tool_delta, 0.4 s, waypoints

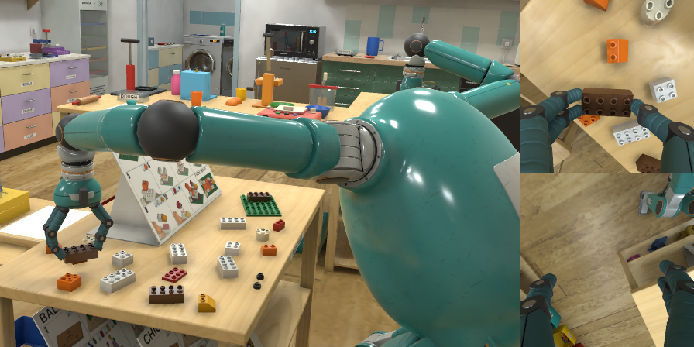R 449 307 1647, -1 100 0, -61 -1 -79, 126, tips 0 -75 146, 12 74 147, -12 74 147. L -338 471 1046, -2 100 0, 84 1 54, 58, tips 0 37 145, 12 -38 146, -12 -38 146. Base. Camera 1251, 1 28 96, 100 -5 0

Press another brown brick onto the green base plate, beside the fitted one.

R500500500 L487661486499499512485t500476494i500520496m500521496 B500500500
